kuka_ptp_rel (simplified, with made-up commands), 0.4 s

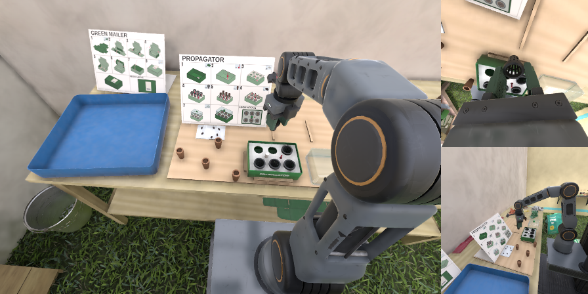R joints -2 5 110 0 65 -24, 445 13 112, 0 0 -100, 44 -90 0, 36. Torso joints 218. Base. Camera 13 171 553, 59 3 -81, 6 -100 0

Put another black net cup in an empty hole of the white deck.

PTP_REL {A1 -7.28, A2 -9.66, A3 11.09, A4 0.07, A5 -1.60, A6 12.61}
GRIP(33.0)
